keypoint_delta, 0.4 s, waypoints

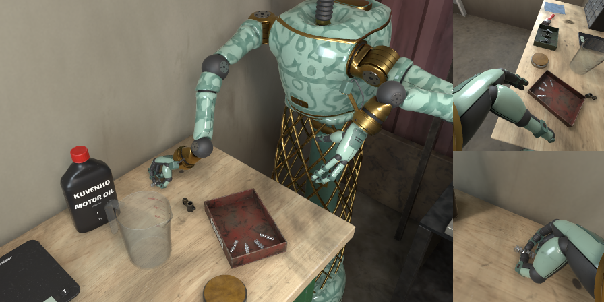R -211 827 925, -38 89 -26, -67 -7 74, 2, tips 16 27 90, 16 46 91, 5 36 58. L 195 603 758, -62 67 41, 16 -40 90, 81, tips 13 10 103, 18 -89 104, 3 -89 105. Camera 825, -1 61 79, 100 1 0

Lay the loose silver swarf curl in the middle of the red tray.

R514469489497500504503500498t499504499i500497499m500501498 L500501500499499500500500500
